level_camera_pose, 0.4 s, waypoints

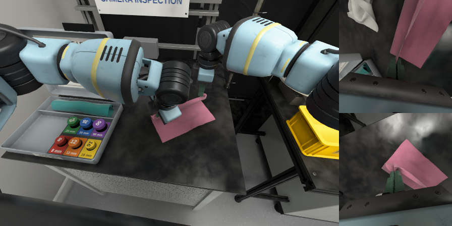R 125 373 420, 0 100 0, -22 0 -98, 2. L -39 375 315, -23 90 37, 48 44 -76, 2. Base. Head 8 50. Camera 459, 0 77 64, 100 0 0
R531593355500600500478500402002 L490594329477590537548544424002 B500500500 E500500

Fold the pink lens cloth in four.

R533595351500600500479500402000 L493596325472585544546552428000
